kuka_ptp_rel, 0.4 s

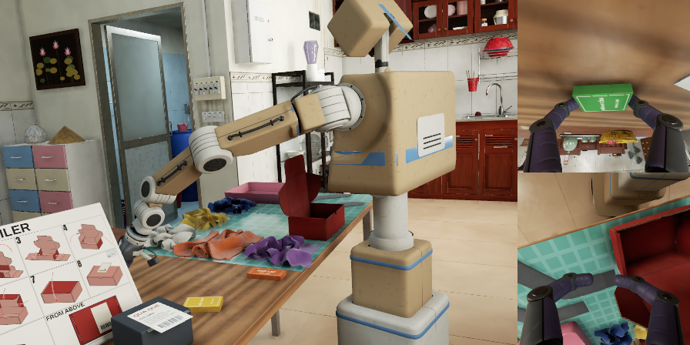R joints 103 51 -106 122 -71 0 74, 352 -273 951, 10 13 -99, 5 99 14, 27, tips 0 -22 130, 0 22 130. L joints 73 47 -114 45 -26 -5 38, 547 593 815, 49 27 -83, -49 87 0, 69, tips 0 43 146, 0 -43 146. Torso joints 538. Base. Camera -573 1216 1287, 65 -74 -16, -75 -65 -7

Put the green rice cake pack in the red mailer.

R: PTP_REL {A1 -0.23, A2 0.09, A3 -0.10, A4 0.10, A5 0.17, A6 -0.31, A7 -0.04}
R: GRIP(27.0)
L: PTP_REL {A1 9.91, A2 6.61, A3 -2.88, A4 14.90, A5 -6.25, A6 -4.40, A7 1.84}
L: GRIP(54.2)
SET_torso({t1 1.7})
